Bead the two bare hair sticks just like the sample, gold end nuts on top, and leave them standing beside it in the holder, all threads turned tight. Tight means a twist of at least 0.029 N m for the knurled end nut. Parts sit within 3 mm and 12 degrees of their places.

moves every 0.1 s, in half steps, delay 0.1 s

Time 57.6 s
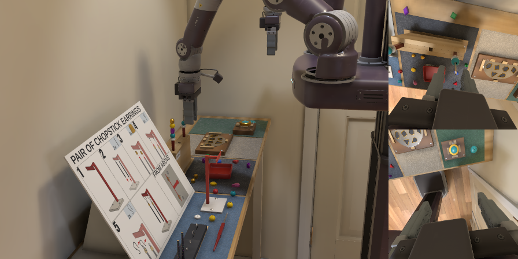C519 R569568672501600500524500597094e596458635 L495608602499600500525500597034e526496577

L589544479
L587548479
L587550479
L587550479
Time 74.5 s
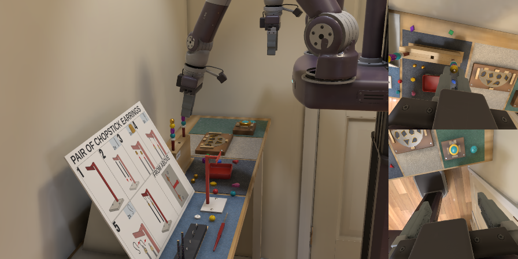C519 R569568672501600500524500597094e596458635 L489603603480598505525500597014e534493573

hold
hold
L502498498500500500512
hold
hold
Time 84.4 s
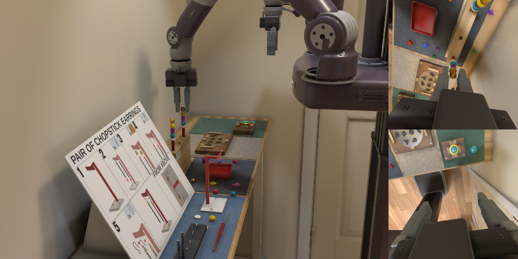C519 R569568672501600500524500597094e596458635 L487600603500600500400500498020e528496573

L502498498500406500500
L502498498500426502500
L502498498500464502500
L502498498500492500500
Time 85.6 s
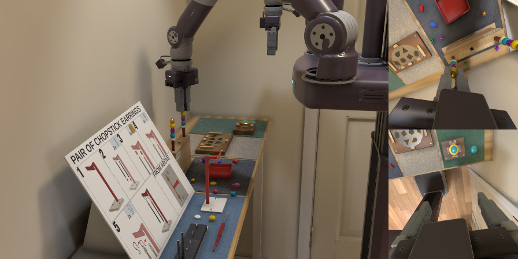C519 R569568672501600500524500597094e596458635 L487600603500600500423500436012e528496573

L502498498500608500500
L502500498500610500500
L502500498500610500500
L502498498500610500500
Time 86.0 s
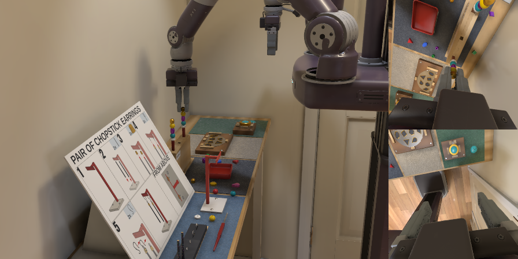C519 R569568672501600500524500597094e596458635 L487600603500600500401500514012e528496573

L502498498500610500500
L500500498500610500500
L500500498500610498500
L502500498500610500500
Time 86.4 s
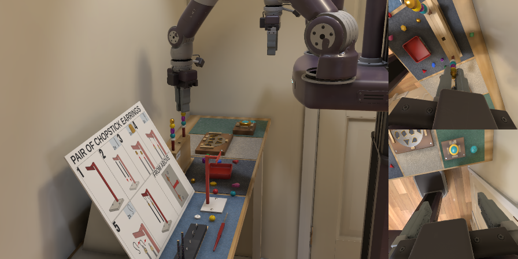C519 R569568672501600500524500597094e596458635 L487600603500600500445500583012e528496573

L502500498500610500500
L502500498500610500500
L502500498500610500500
L502500496500610500500
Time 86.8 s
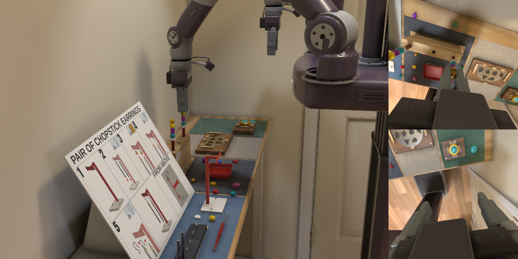C519 R569568672501600500524500597094e596458635 L487600604500600500525500597012e528496573

L502500498500610500500
L502500498500608500500
L502500498500610500500
L502500498500610500500
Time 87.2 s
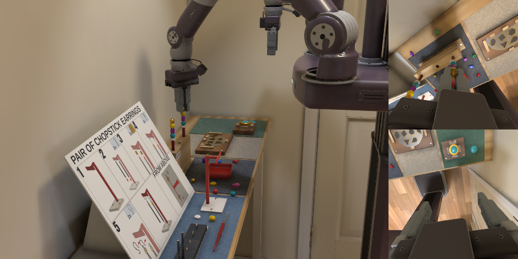C519 R569568672501600500524500597094e596458635 L487600603500600500588500547012e528496573

L502500498500608500500
L502500498500610500500
L502500498500610500500
L502500498502610500500
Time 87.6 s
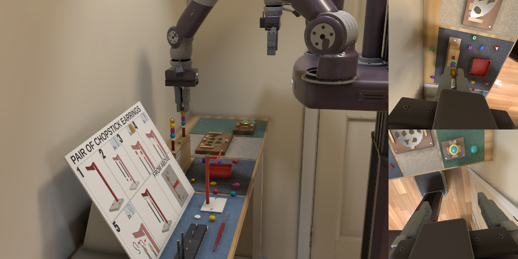C519 R569568672501600500524500597094e596458635 L487600603500600499594499466012e528497574

L502500498502610500500
L502500498500610500500
L502500498500610502500
L500500498502612500500
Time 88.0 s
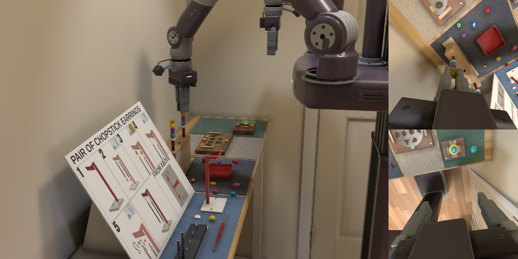C519 R569568672501600500524500597094e596458635 L487600603500600499538499408012e528497574

L500500498500610500500
L502500498500584500500
L502500498500540500500
hold
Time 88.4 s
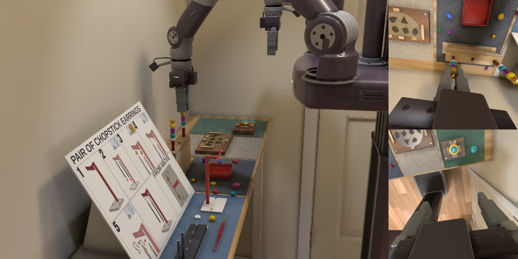C519 R569568672501600500524500597094e596458635 L487600603500600499463500407012e528497574

hold
L502500498502500500510
L502500498502500500508
hold
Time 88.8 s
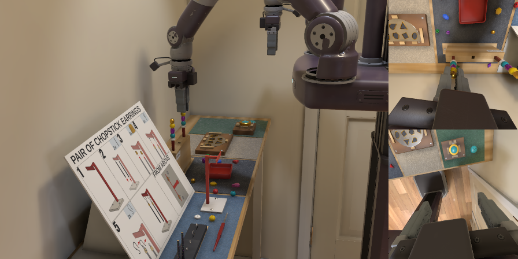C519 R569568672501600500524500597094e596458635 L487600603500600500459500409023e528497573

hold
L502498498500492500500
L502498498500454500500
L502498498500412500500
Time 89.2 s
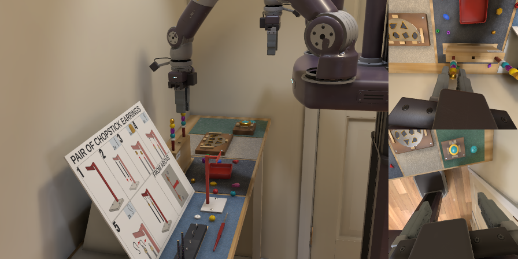C519 R569568672501600500524500597094e596458635 L487600603500600500459500409020e528497573

L502498498500394500500
L500498498500390500500
L500498498500388500500
L502498498498390500500
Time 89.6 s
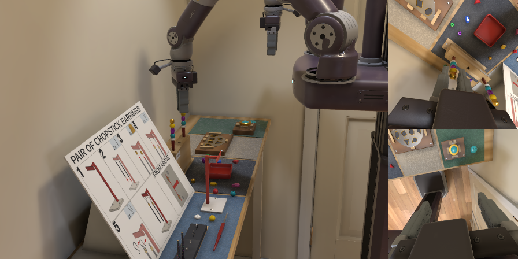C519 R569568672501600500524500597094e596458635 L487600603500600500533500406020e528497573

L502498498498390500500
L502498498500390500500
L502498498500390500500
L502498498500390500500
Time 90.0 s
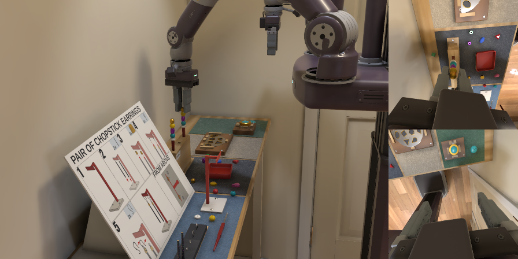C519 R569568672501600500524500597094e596458635 L487600603500600500588500452020e528497573

L502498498500390500500
L502498498500392500500
L502498498500390500500
L502498498500390500500
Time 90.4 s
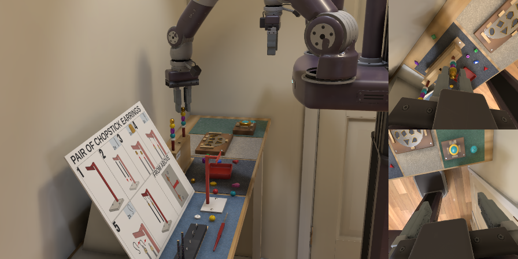C519 R569568672501600500524500597094e596458635 L487600603500600500594500533020e528497573

L502498498500390500500
L500498498500392500500
L500498498500390500500
L502498498500390500500
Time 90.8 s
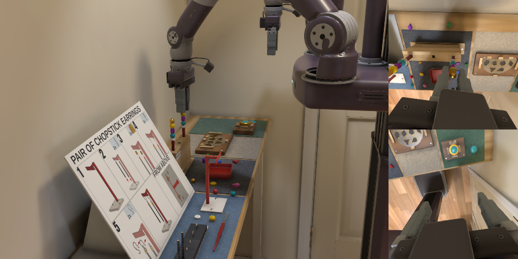C519 R569568672501600500524500597094e596458635 L487600603500600500529500596020e528497573

L502498498500390502500
L502498498500390502500
L502498498502390500500
L502498498502392500500
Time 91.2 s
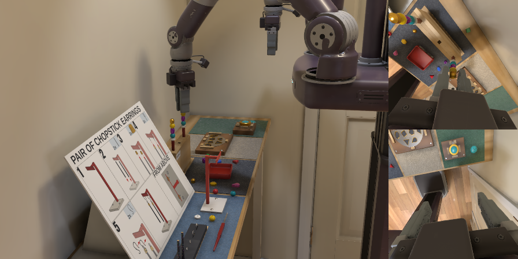C519 R569568672501600500524500597094e596458635 L487600603500600499448500586020e528497573

L502498498500390500500
L502498498500390500500
L502498498500390500500
L502498498500390500500
